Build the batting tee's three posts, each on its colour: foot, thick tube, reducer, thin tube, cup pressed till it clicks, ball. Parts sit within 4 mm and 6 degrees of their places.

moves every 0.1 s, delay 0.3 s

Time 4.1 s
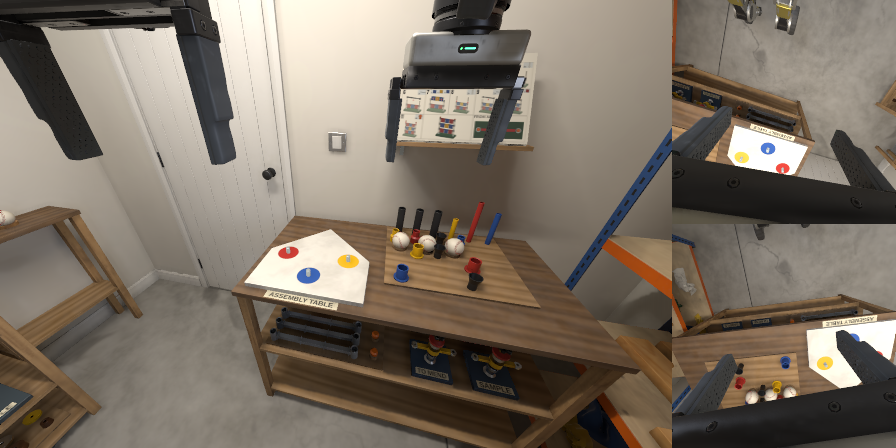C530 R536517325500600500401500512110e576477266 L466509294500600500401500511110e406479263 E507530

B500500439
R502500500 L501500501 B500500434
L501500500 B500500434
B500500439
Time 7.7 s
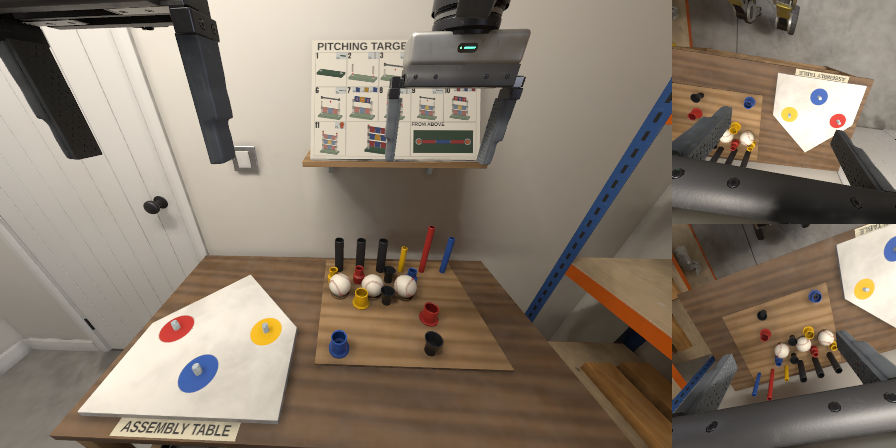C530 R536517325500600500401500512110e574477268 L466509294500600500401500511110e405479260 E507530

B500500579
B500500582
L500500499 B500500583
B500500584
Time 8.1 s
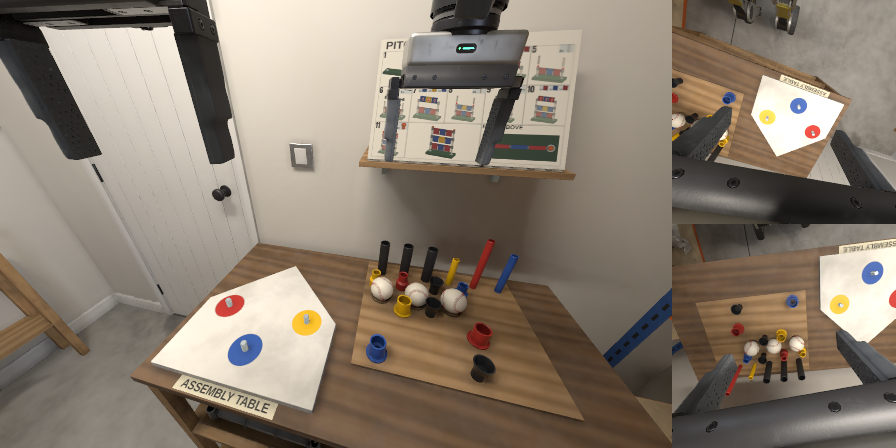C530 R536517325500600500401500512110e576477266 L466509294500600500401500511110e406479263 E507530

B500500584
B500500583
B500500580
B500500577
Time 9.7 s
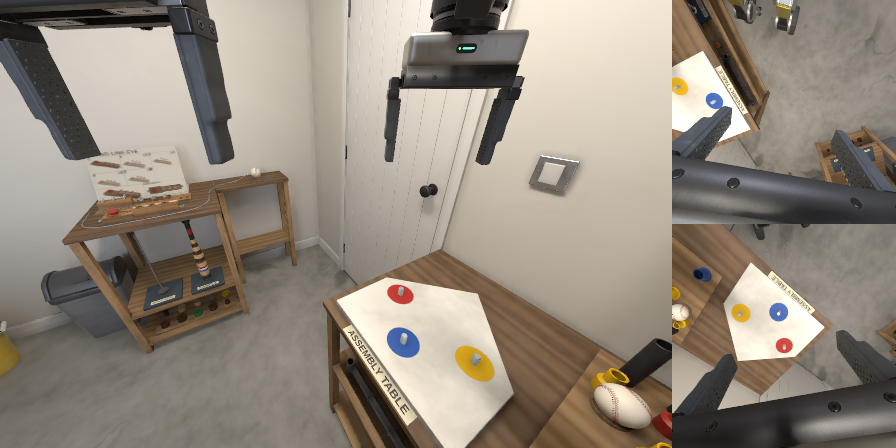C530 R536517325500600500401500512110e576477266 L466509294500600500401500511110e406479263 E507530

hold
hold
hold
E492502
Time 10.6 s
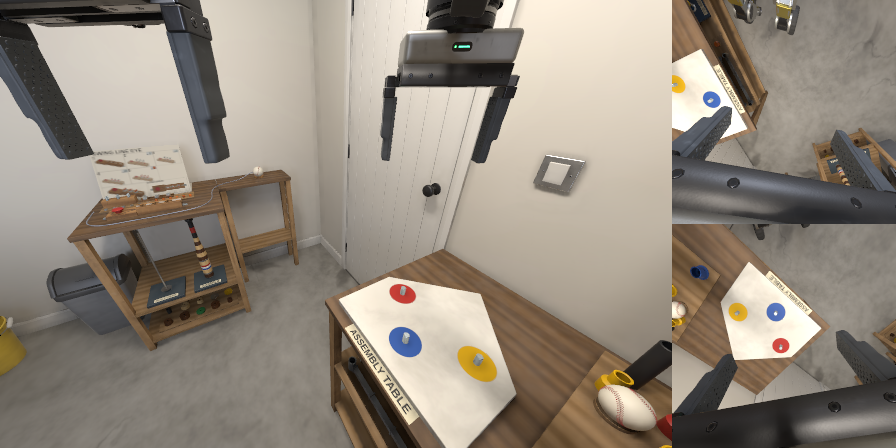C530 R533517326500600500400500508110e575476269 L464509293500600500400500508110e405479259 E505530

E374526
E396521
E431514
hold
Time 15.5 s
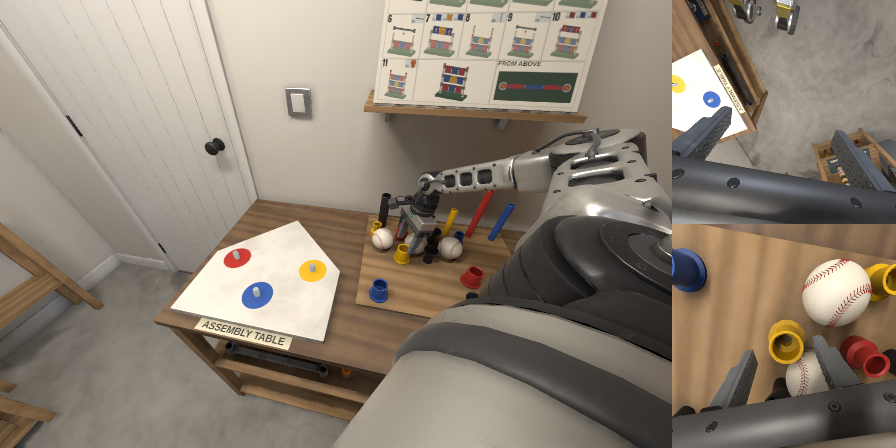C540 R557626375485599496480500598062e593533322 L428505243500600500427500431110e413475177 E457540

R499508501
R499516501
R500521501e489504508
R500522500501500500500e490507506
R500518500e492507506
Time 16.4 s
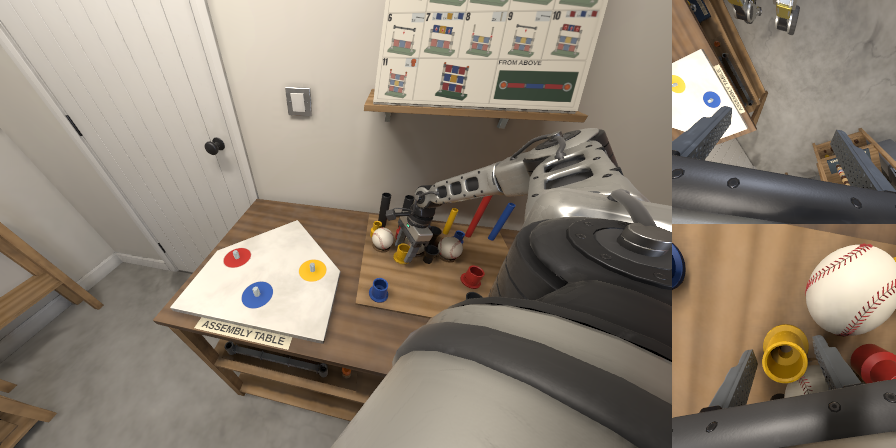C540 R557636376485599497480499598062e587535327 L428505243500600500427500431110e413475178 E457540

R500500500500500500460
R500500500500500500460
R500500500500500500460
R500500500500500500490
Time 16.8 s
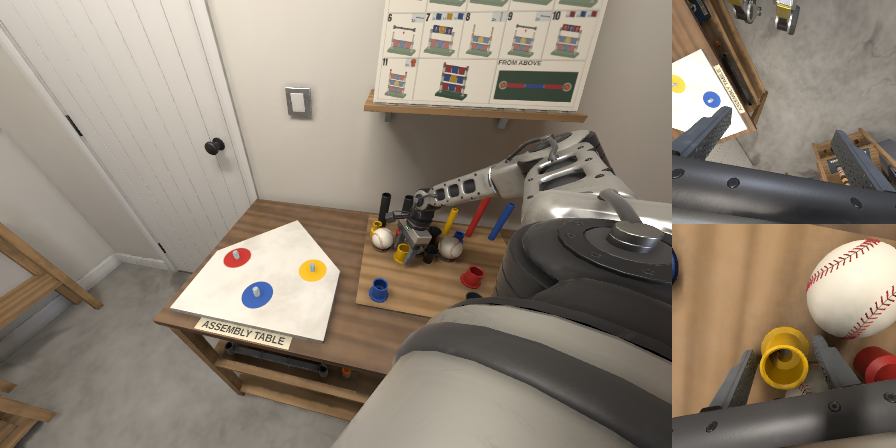C540 R557637376485599498480499598054e587535327 L428505243500600500427500431110e413475178 E457540

R500499500500500500490
R500493500500500500490
R500485500
R500479500
R500476500
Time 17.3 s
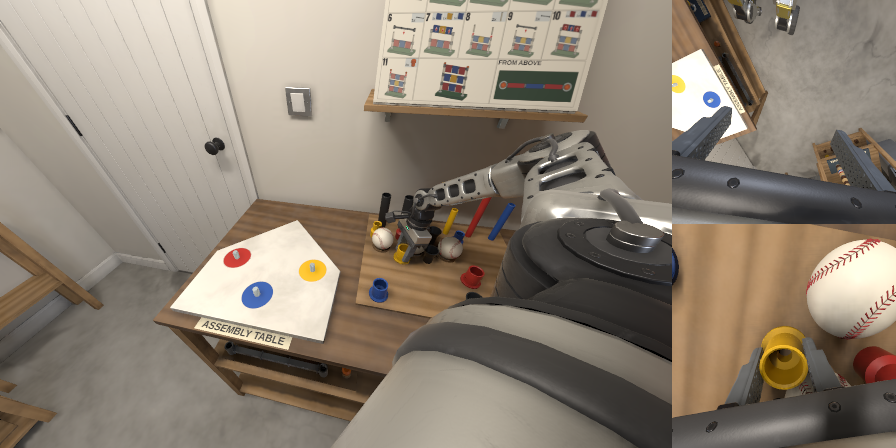C540 R557636376485599498480499598041e587535327 L428505243500600500427500431110e413475177 E457540

R500478500
R500483500
R500491500
hold
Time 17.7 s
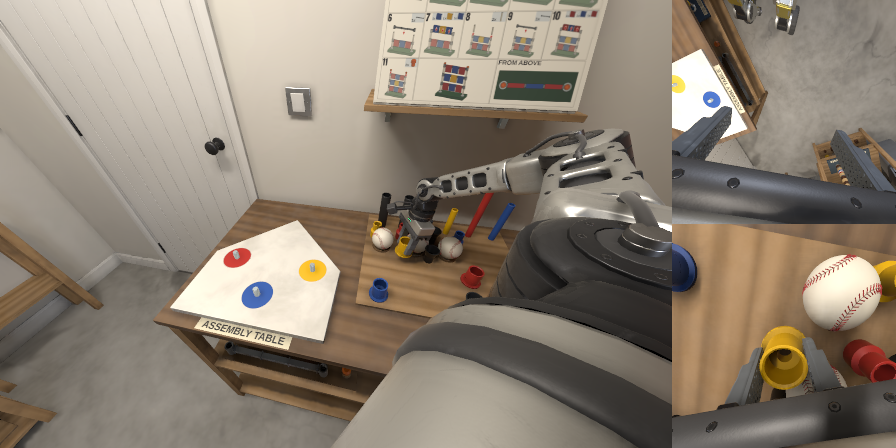C540 R557627376485599498480499598041e592533323 L428505243500600500427500431110e413475178 E457540

hold
R494487499500504500500
R486473498500508500500
R474465495500513500500
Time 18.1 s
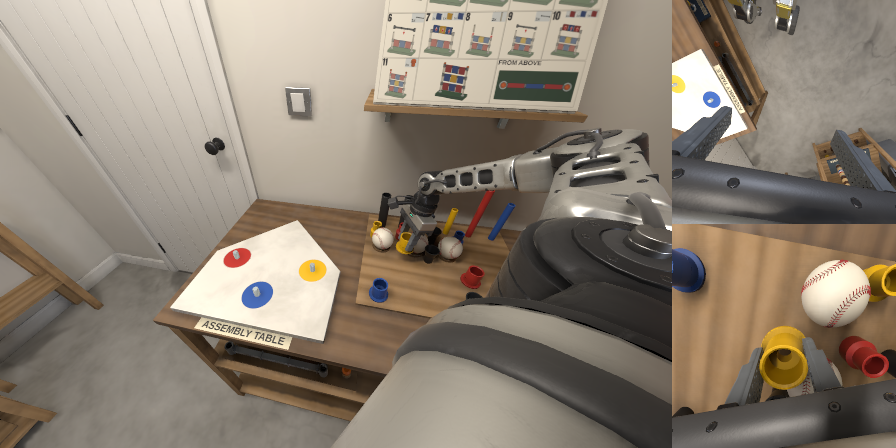C540 R557625375485599497480499598041e593533322 L428505243500600500427500431110e413475178 E457540

R463467493499516500500
R454473492500517500500
R449482490500517500500
R447490489500516500500
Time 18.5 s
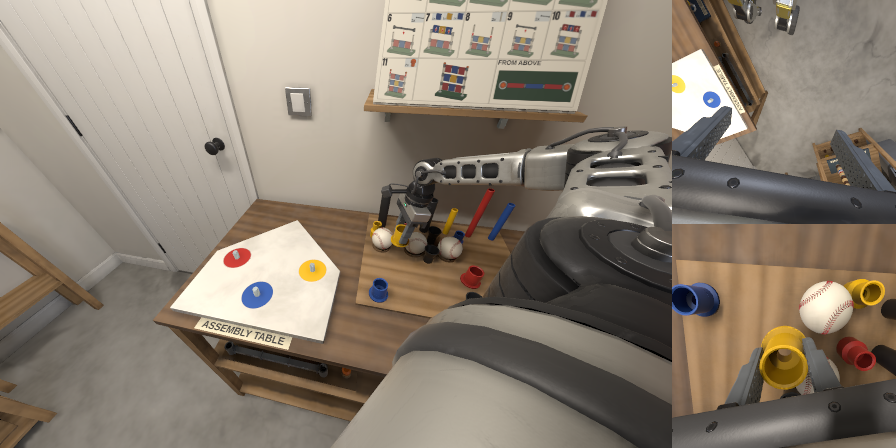C540 R549614374484599500494499600041e596532319 L428505243500600500427500431110e413475178 E457540

R446496490499515500500
R445501490499515501500
R445504490500515501500e467498524
R446507489500514500500e463497523
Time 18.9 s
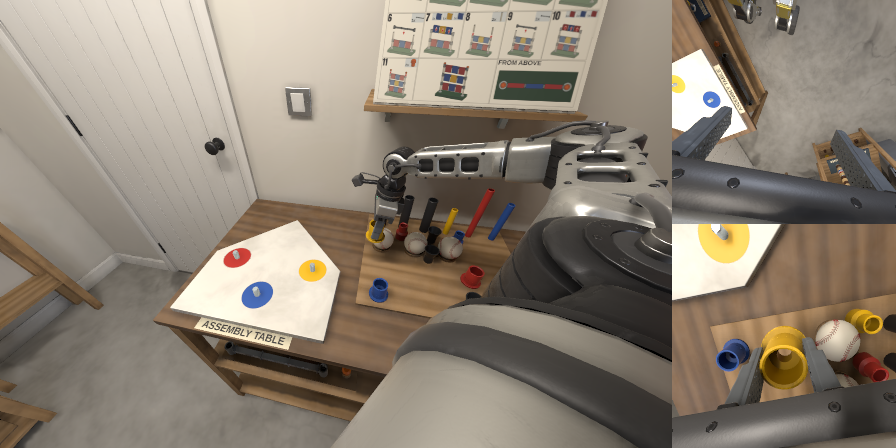C540 R528607370485599503518499598041e591532324 L428505243500600500427500431110e413475178 E457540

R447509490500515500500
R449515490500516500500
R451520490500516501500
R461526491500515501500
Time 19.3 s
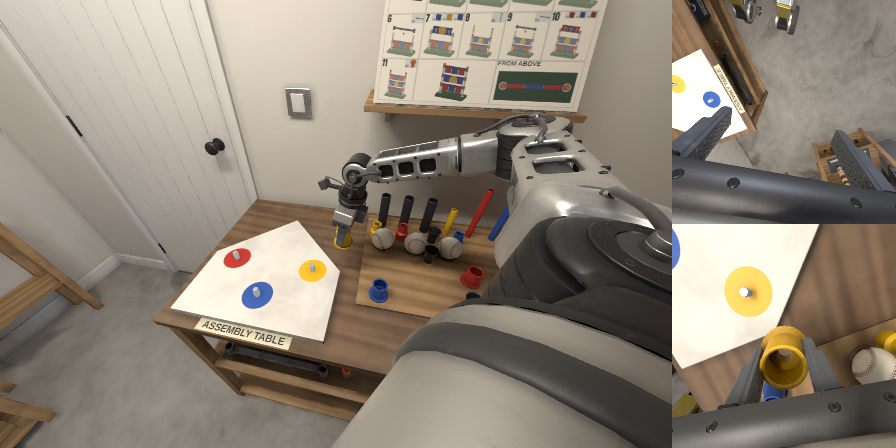C540 R502610365486599506541500591041e572532336 L427505243500600500427500431110e413475178 E457540

R472529493500513500500
R486526497501508500500
R495520499
R500511500500501501500
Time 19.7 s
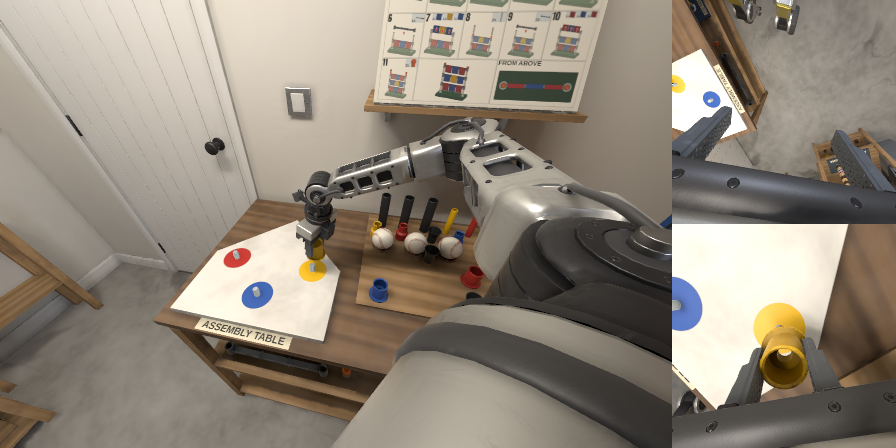C540 R486619361487599509558500582041e559535340 L428505243500600500427500431110e413475178 E457540

hold
R500499500500500500500
R500499500
R500500500
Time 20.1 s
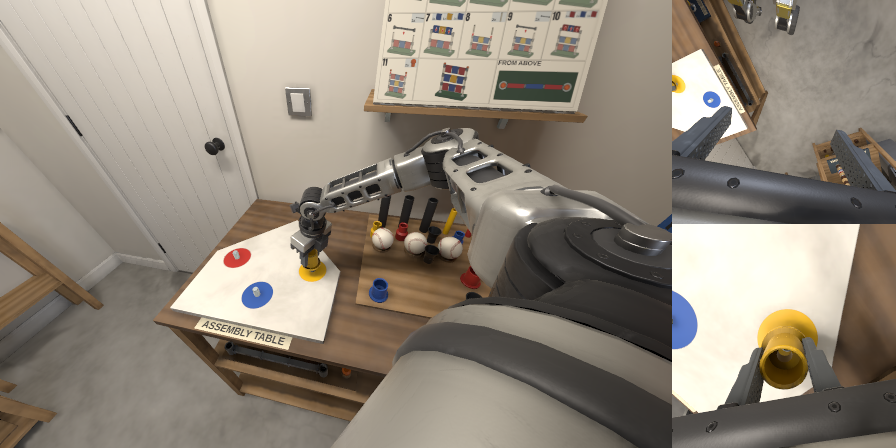C540 R483626361487599510562500579041e553539341 L428505243500600500427500431110e413475178 E457540

R501502501
R501504501500500499500
R501505501
R501505500
R500505500
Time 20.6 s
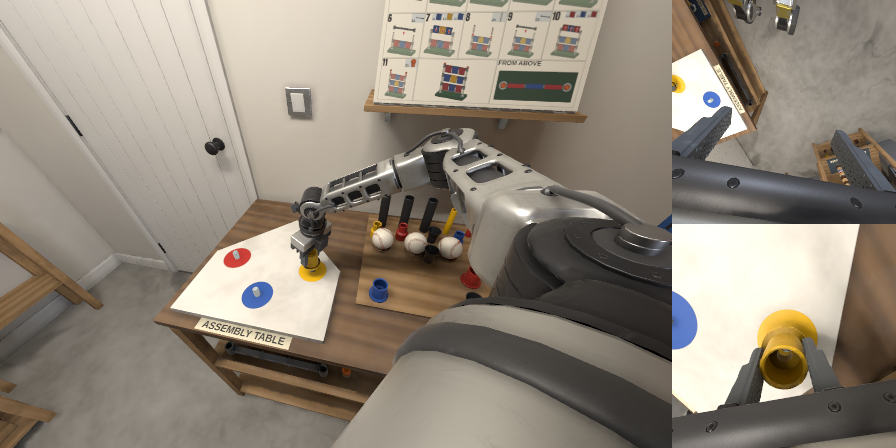C540 R483626361488599510562500579041e552539341 L428505243500600500427500431110e413475178 E457540

R500505500
R500504500
R500505500
R500505500
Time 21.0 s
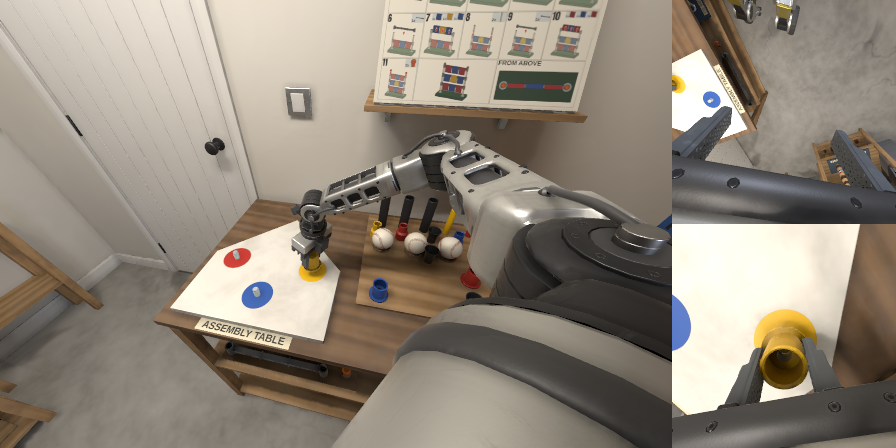C540 R484628361489599510562499579041e552540341 L428505243500600500427500431110e413475178 E457540

R500505500
R500505500e498500500
R500505500e498500500
R500504500e498501500
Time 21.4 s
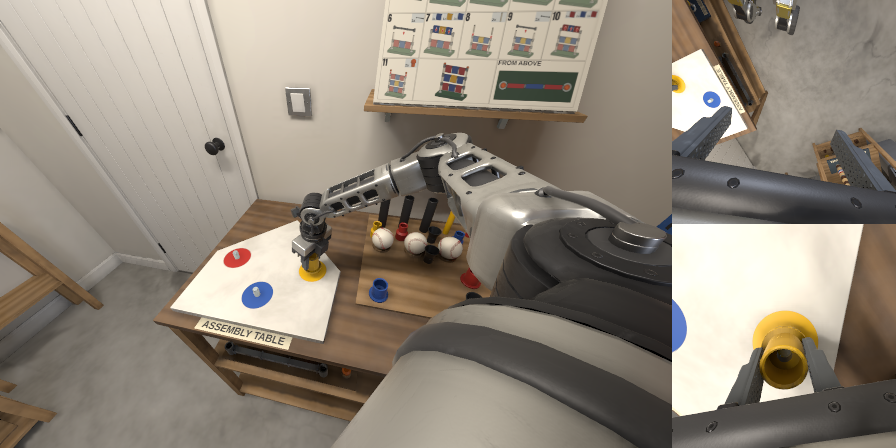C540 R484631361488599510562499579041e551541341 L428505243500600500427500431110e413475178 E457540

R501505499e499500500
R500505500
R500505500
R500505500
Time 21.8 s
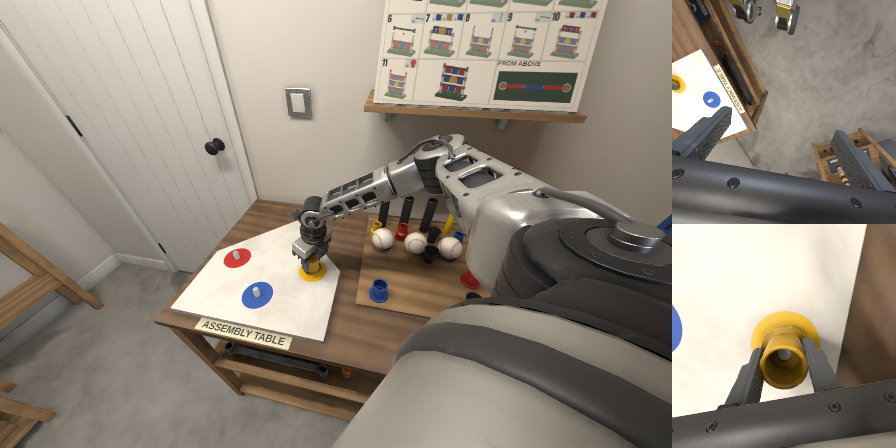C540 R484633361488599510562499579041e550541341 L428505243500600500427500431110e413475177 E457540

R500504500
R501503500
hold
hold
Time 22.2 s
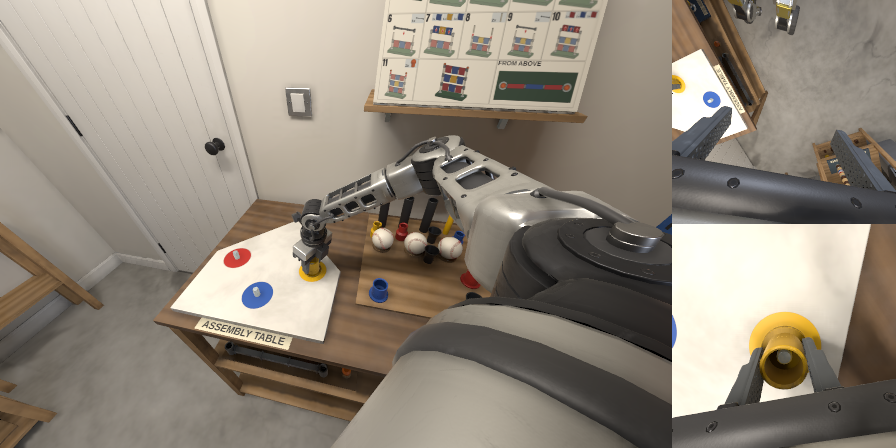C540 R483635361488599510562499579041e549542341 L427505243500600500427500431110e413475178 E457540

R500500500
hold
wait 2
R500500500500500500521
hold
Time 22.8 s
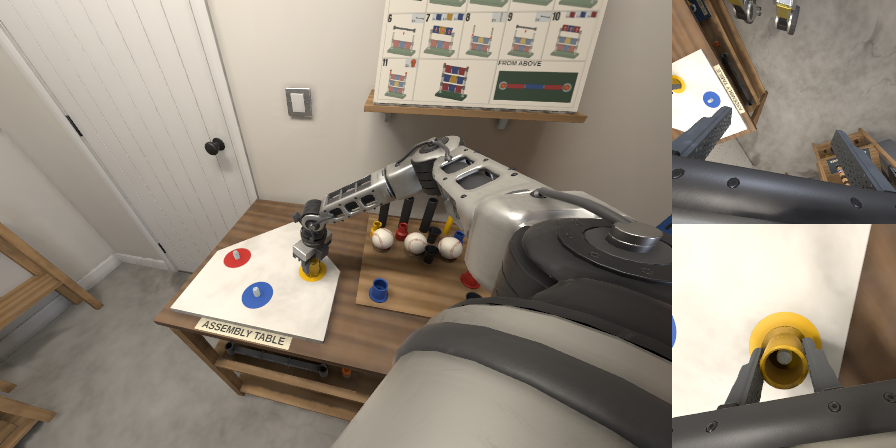C540 R484635361488599510562499579041e549542341 L428505243500600500427500431110e413475177 E457540

hold
hold
R500496500
R501485499
R502475499
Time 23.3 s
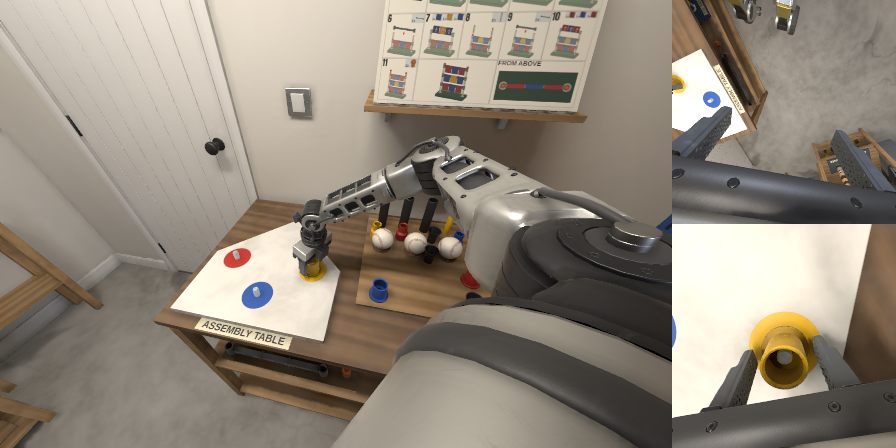C540 R484635361488599510562499579062e549542341 L428505243500600500427500431110e413475178 E457540

R502474499
R504475498500503500500
R510473496500507501500
R518471494501512502500
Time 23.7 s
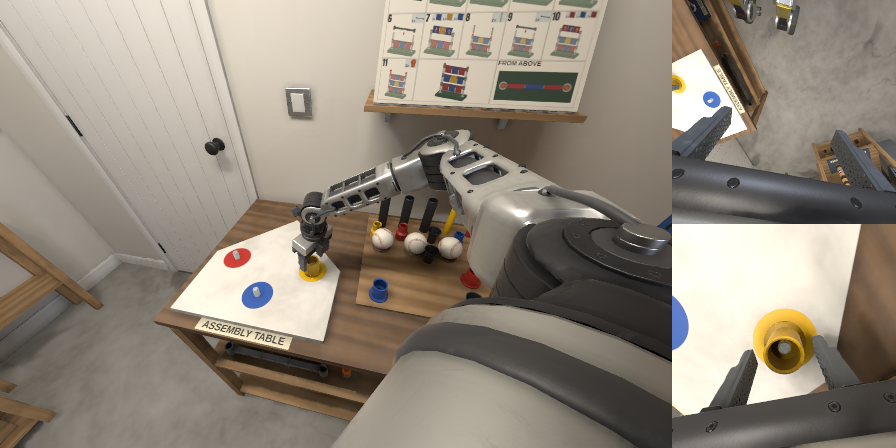C540 R484628361488599510562499579062e552539341 L428505243500600500427500431110e413475178 E457540

R528472490502516502500
R537477486503518502500
R544485484503518502500
R547493482503518502500
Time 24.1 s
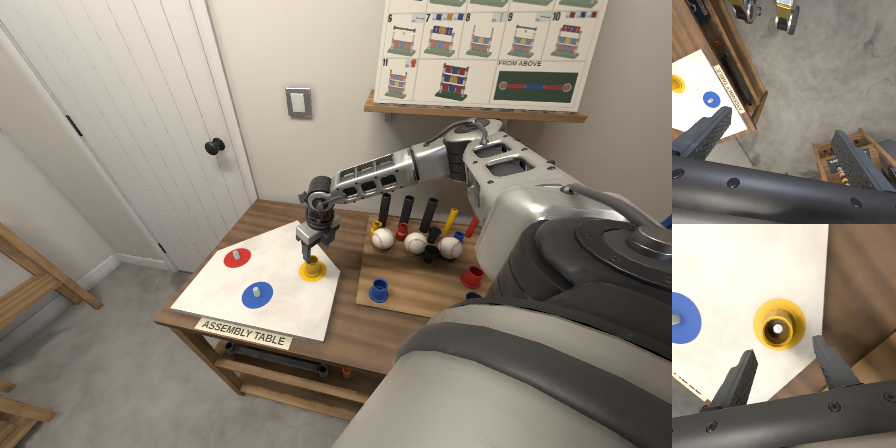C540 R490616359488598513571500570062e560535340 L428505243500600500427500431110e413475178 E457540

R549500481502517502500
R549506481503517501500
R547513482503518501500
R542519483503518501500
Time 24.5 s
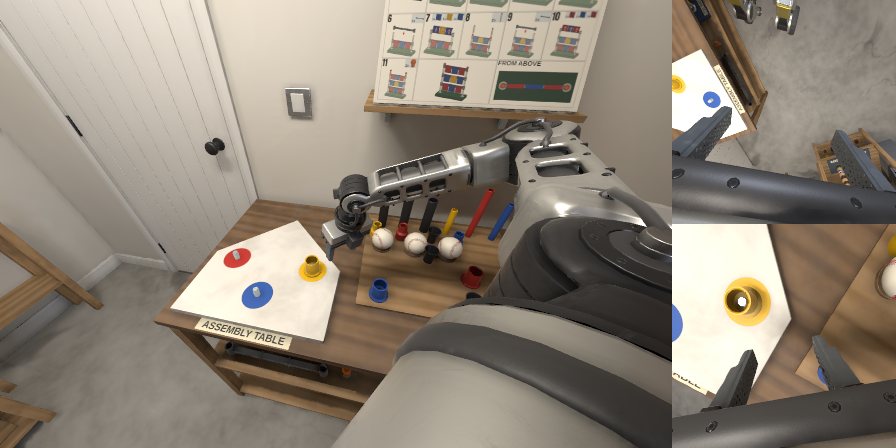C540 R508610352489597521587500549062e579533332 L428505243500600500427500431110e413475178 E457540

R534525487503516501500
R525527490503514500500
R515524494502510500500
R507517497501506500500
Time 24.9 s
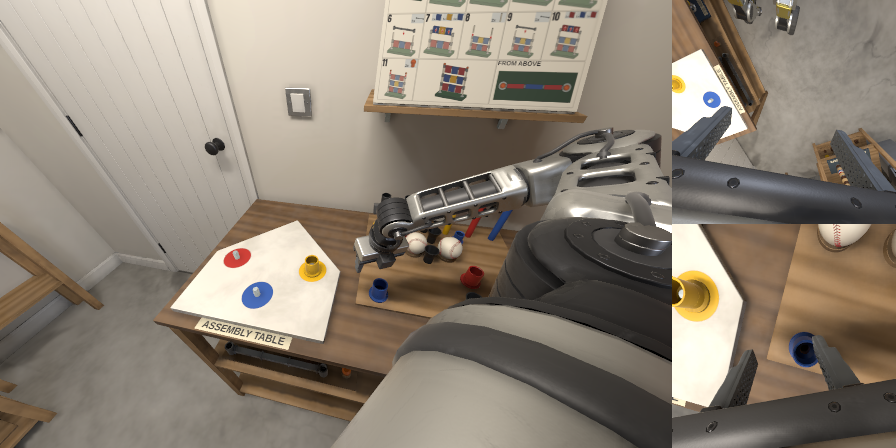C540 R528617345493596528597500525062e595532320 L427505243500600500427500431110e413475178 E457540

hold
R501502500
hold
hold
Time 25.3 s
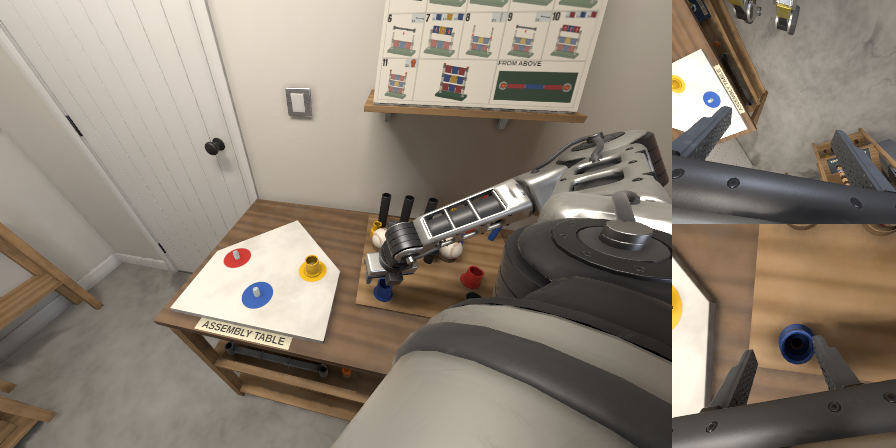C540 R533625342497595531599500512062e595533320 L428505243500600500427500431110e413475177 E457540

R505494503500501500500
R513488506
R521487508500501500500e521496475 Le500500499
R526490508500501500500
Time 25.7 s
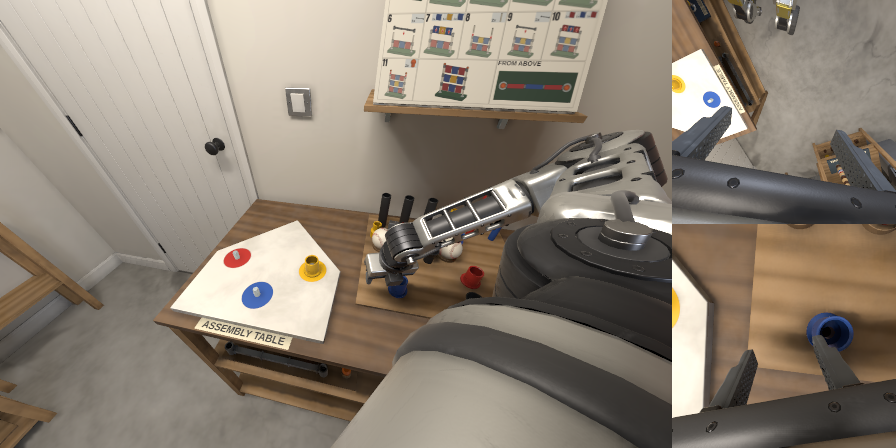C540 R534625343497595531599500512062e596533319 L428505243500600500427500431110e413475177 E457540

R525500506
R522509504500501500500
R514513502500501500500
R507512501500501500500
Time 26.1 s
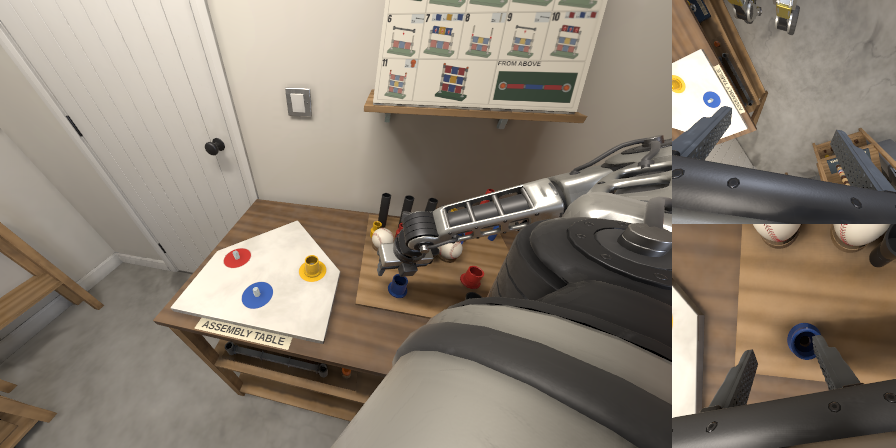C540 R543621346497595531599500510062e602532311 L428505243500600500427500431110e413475178 E457540

R503507500
R501503500
hold
hold
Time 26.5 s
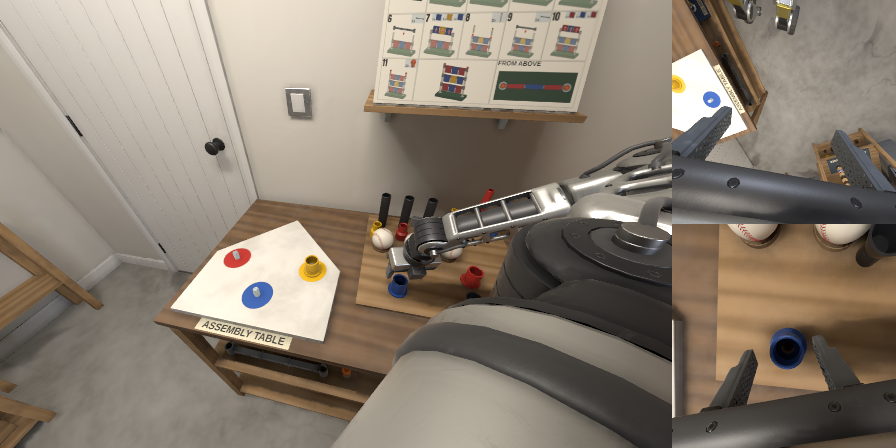C540 R548626347497595531600500509062e604531309 L428505243500600500427500431110e413475177 E457540

R499508500
R499516500
R500521500
R500522500
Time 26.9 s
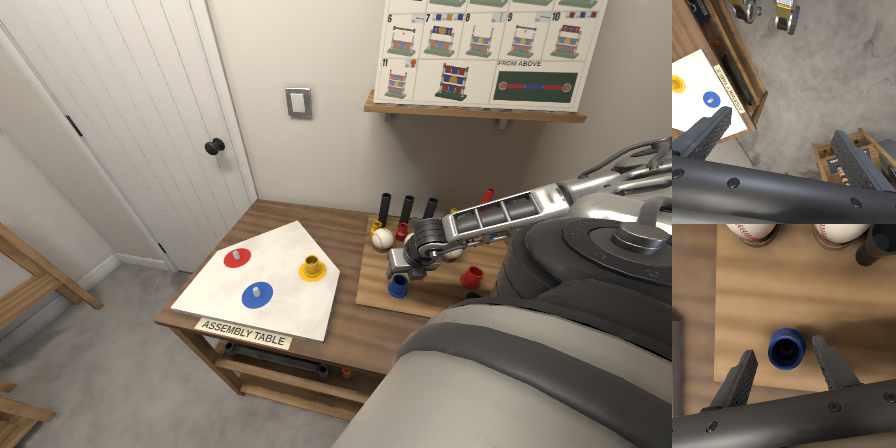C540 R548626347497595531600500509062e604531309 L428505243500600500427500431110e413475177 E457540

R500518499
R500513500
hold
R500502500
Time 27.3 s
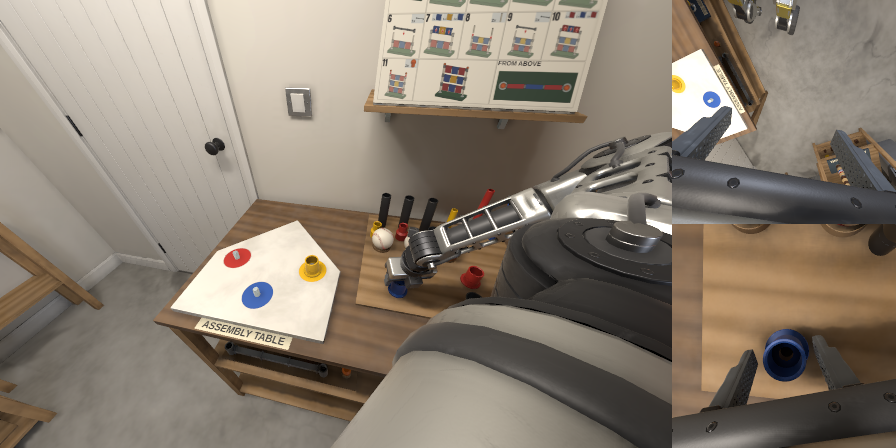C540 R548635347498595531600500509062e600532315 L428505243500600500427500431110e413475177 E457540

hold
R500500499500500500460
R500500500500500500460
R500500500500500500460
R500500500500500500490
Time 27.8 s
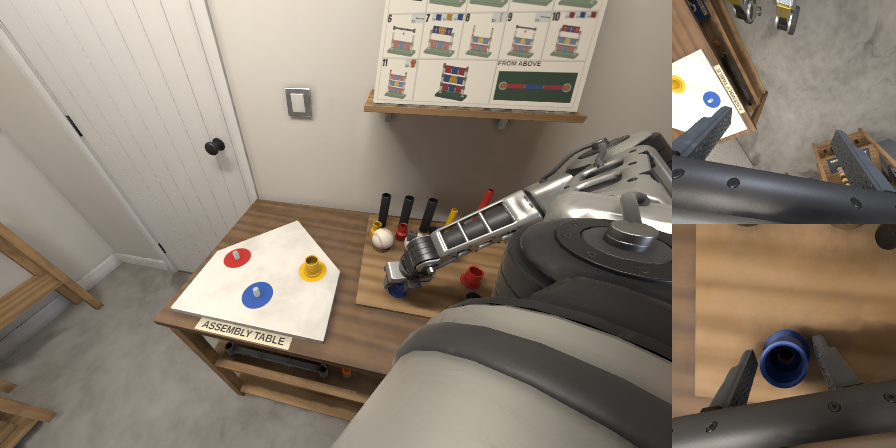C540 R548637347497595531600500509062e598533317 L428505243500600500427500431110e413475177 E457540

R500496500500500500490
R500489500500500500490
R500482500
R500477500e510492487 Le500500500
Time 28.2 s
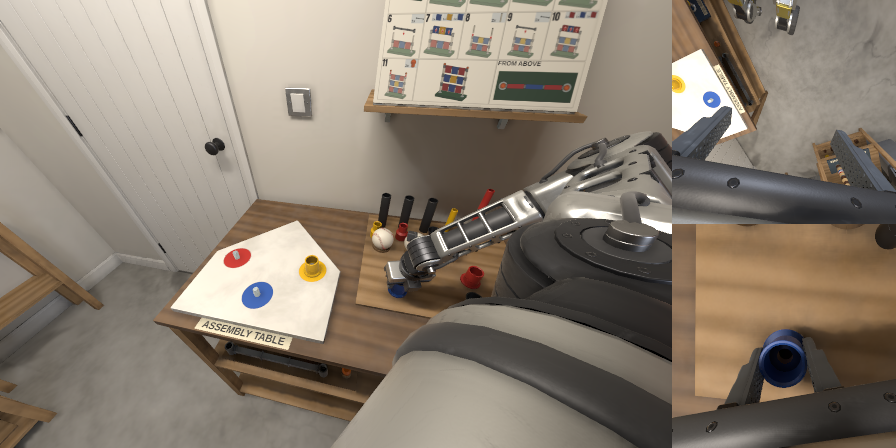C540 R548637346497595531600500509041e598533317 L428505243500600500427500431110e413475177 E457540

R500477500
R500481500
R500487501
hold
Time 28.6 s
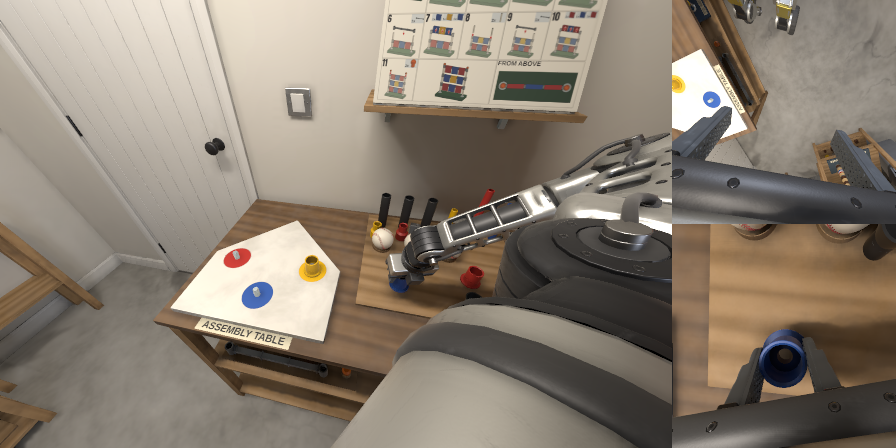C540 R548629346497595531600500509041e601531313 L428505243500600500427500431110e413475177 E457540

R500499500
hold
hold
R489492499500496500500
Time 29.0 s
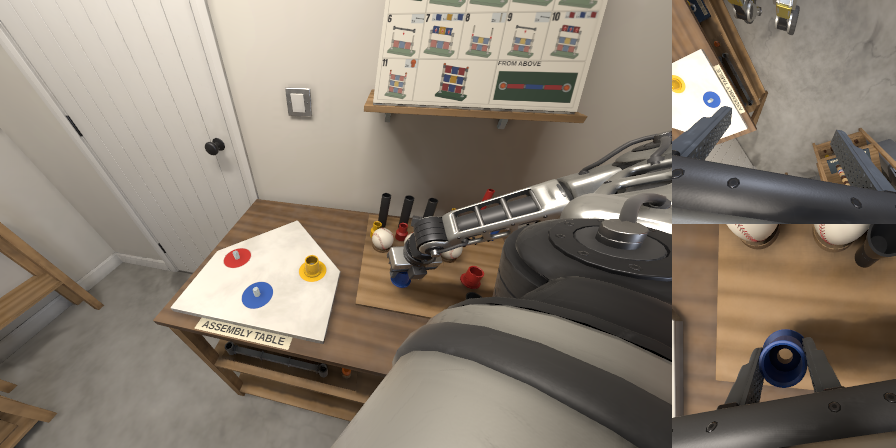C540 R548625347497595531600500509041e604529310 L428505243500600500427500431110e413475177 E457540

R476483499500491500500
R463476499500487500500
R456473498500485500500
R451471497500483500500
R450472497500483500500
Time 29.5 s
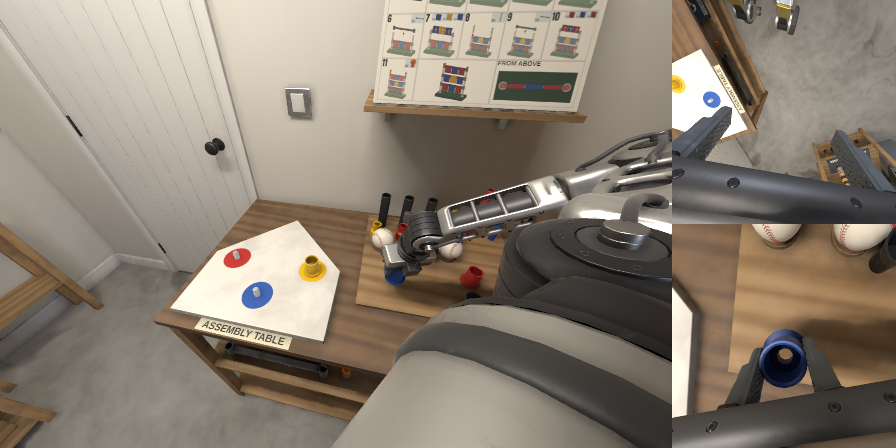C540 R541620346495595531598500517041e603529311 L428505243500600500427500431110e413475177 E457540

R449474496500483500500
R448477496500482500500
R446484496499482501500
R445491496499483501500e458501530
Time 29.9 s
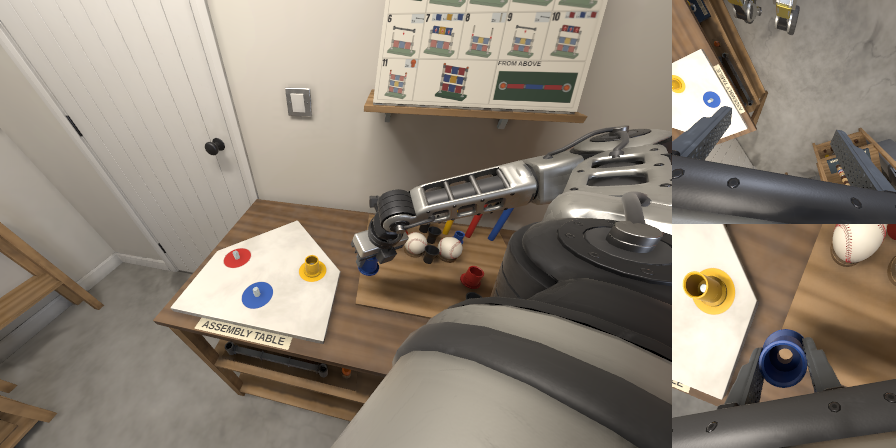C540 R518607345487595528590499544041e593532322 L428505243500600500427500431110e413475177 E457540

R445502495500483500500
R445510496501483500500
R446516496500483501500
R446518497500483501500
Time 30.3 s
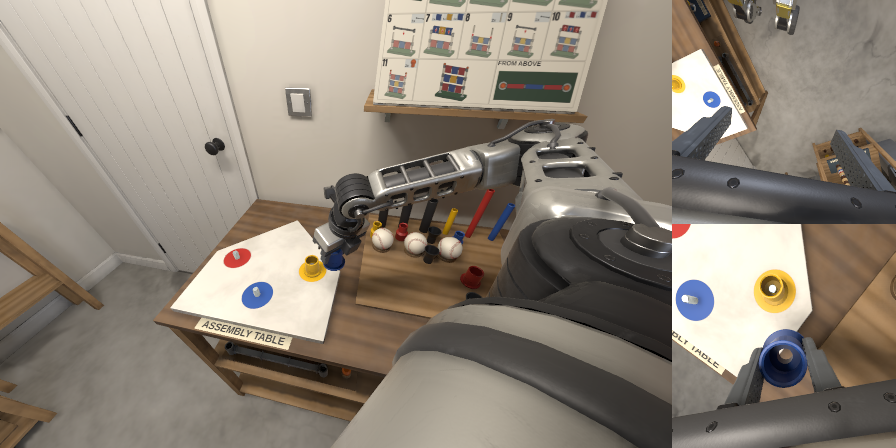C540 R495603343480595523576500565041e575533334 L428505243500600500427500431110e413475177 E457540

R447520497500483501500
R448522497500483500500
R449522498500483500500
R451522498500483501500e453511499
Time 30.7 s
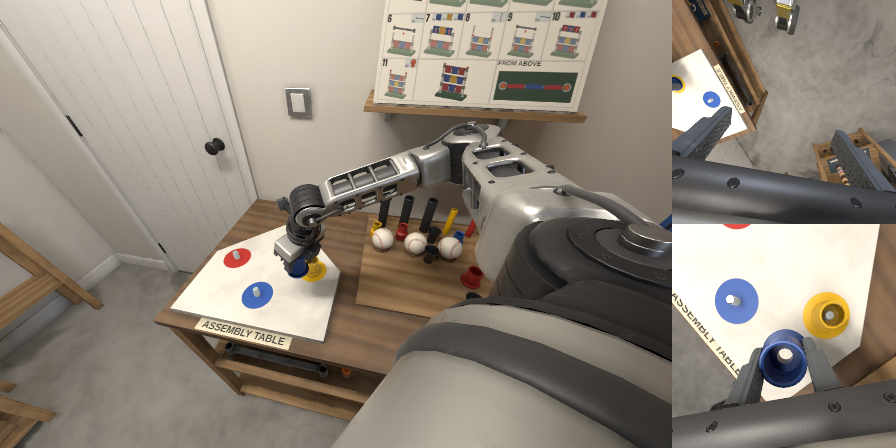C540 R471611341475595517557500582041e554538341 L428505243500600500427500431110e413475177 E457540

R458519499500486501500
R467516500500489501500
R480516500500493500500
R491515500501497500500
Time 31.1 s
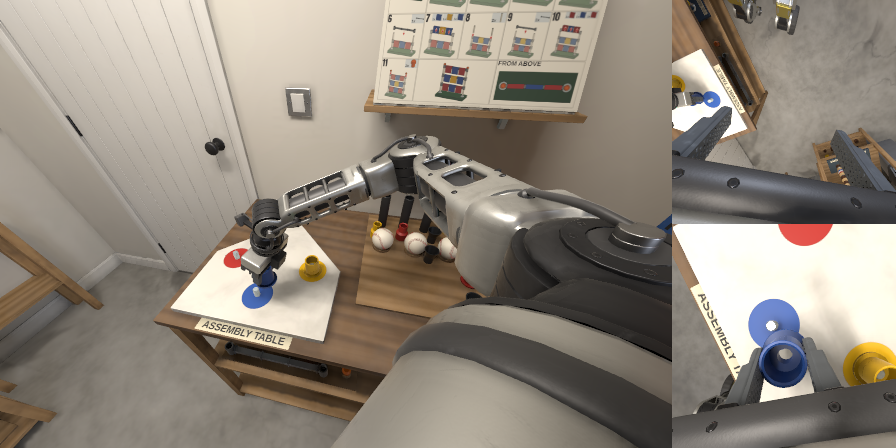C540 R451620340472595510536500593041e534543341 L428505243500600500427500431110e413475177 E457540

R498510500
hold
hold
hold
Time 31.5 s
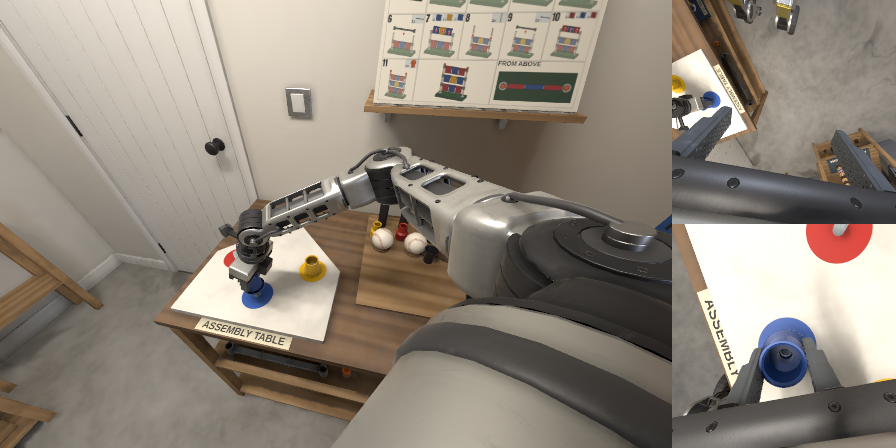C540 R445625340471595509529500596041e528546339 L428505243500600500427500431110e413475177 E457540

R501502500
R501504499499500501500
R501505499
R500505500
R500505500
R500505500
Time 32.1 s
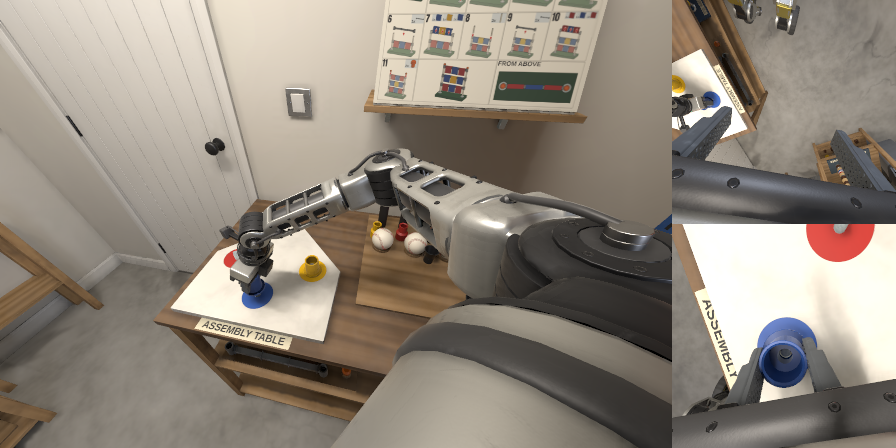C540 R445626340470595509529500596041e528547339 L428505243500600500427500431110e413475177 E457540

R500505500
R500505500
R500505500
R500505500
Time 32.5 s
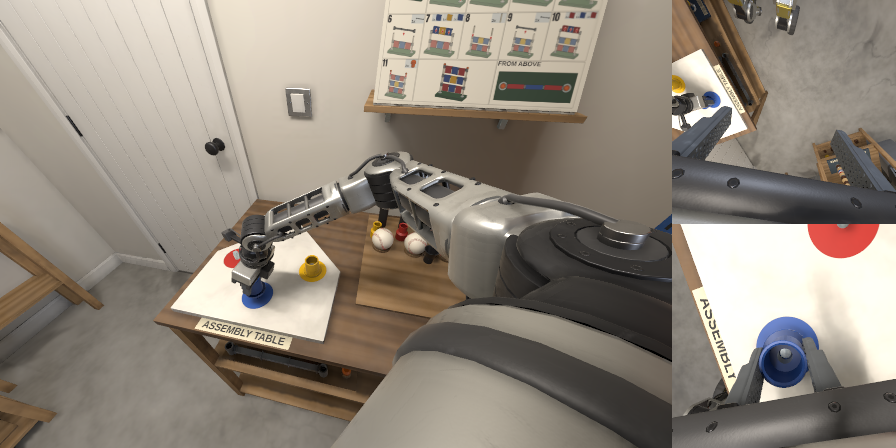C540 R445629340470595508530501596041e528548339 L428505243500600500427500431110e413475177 E457540

R500505500
R500504500
R500504500
R500505500
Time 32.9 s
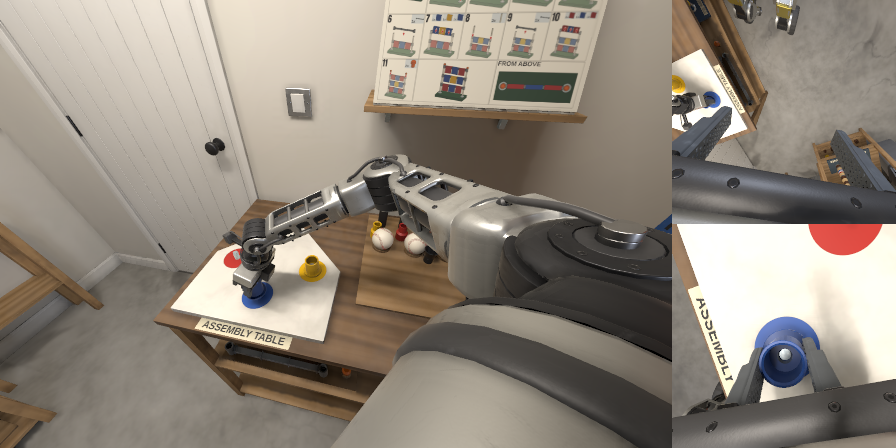C540 R445631340470595508530501596041e528549338 L428505243500600500427500431110e413475177 E457540

R500505500
R500505500
R500505500
R500505500
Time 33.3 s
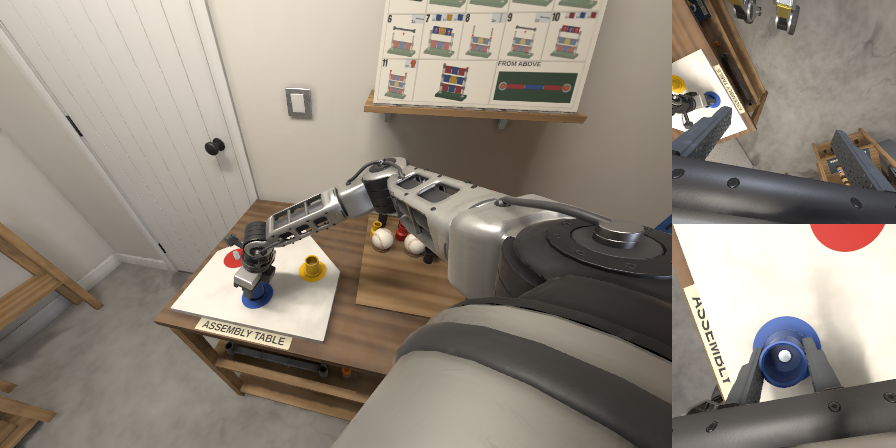C540 R445633340470595508530501596041e527550338 L428505243500600500427500431110e413475177 E457540

hold
hold
hold
R500500500
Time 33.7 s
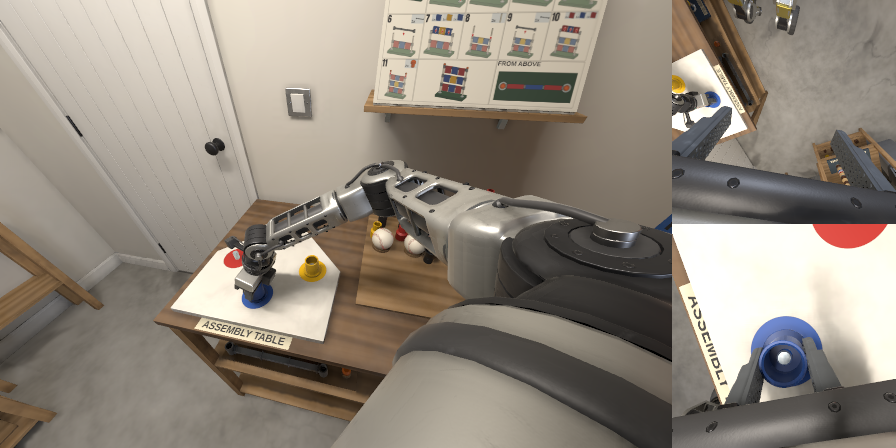C540 R445635340470595509530501596041e526551338 L428505243500600500427500431110e413475178 E457540

hold
hold
hold
R500500500500500500521
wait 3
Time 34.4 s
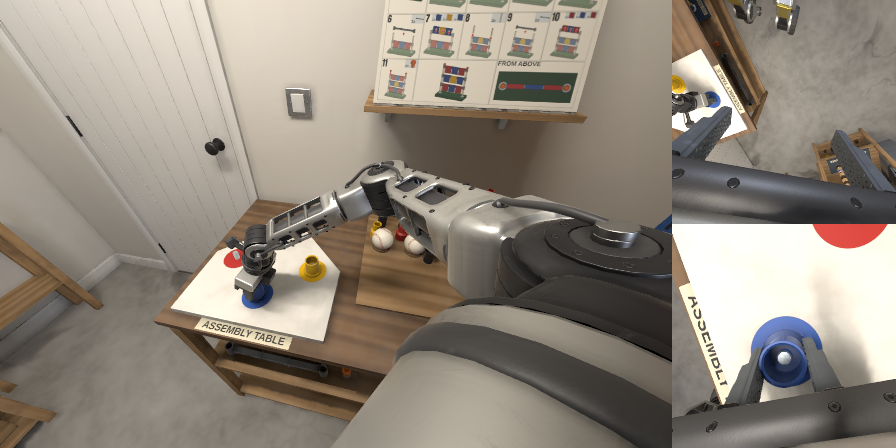C540 R445635340470595509530501596041e527551338 L428505243500600500427500431110e413475177 E457540

R501496500
R502483500
R504473500
R504471499
R509476500500503500500
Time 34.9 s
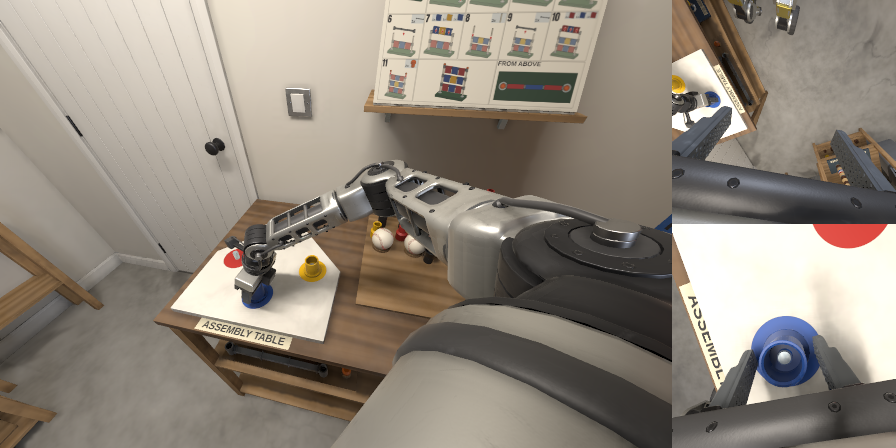C540 R446633339470595509530501596062e528550338 L428505243500600500427500431110e413475177 E457540

R519481503501510501500
R533484507501517502500
R544484509501523503500
R551483510502526504500
